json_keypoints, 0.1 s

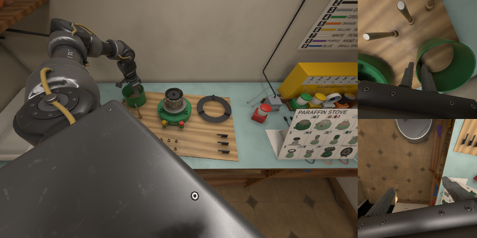R 375 -274 444, 0 0 -100, 48 88 0, 110. L 382 682 129, 0 0 -100, 17 99 0, 18. Base. Head 43 56. Camera 103 49 780, 41 39 -83, 69 -73 0
{"right": {"points": [375.3, -273.9, 563.8, 344.1, -331.3, 444.0, 406.6, -217.4, 443.6]}, "left": {"points": [381.7, 682.1, 249.5, 385.3, 700.7, 129.5, 378.8, 663.3, 129.5]}, "base": [0.0, 0.0, 0.000], "head": [0.758, 0.970]}

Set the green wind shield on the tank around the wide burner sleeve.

{"right": {"points": [374.8, -273.9, 564.0, 343.6, -331.3, 444.1, 406.1, -217.3, 443.8]}, "left": {"points": [381.8, 682.1, 249.4, 385.4, 700.6, 129.3, 378.9, 663.2, 129.4]}, "base": [-0.2, 0.1, 0.000]}
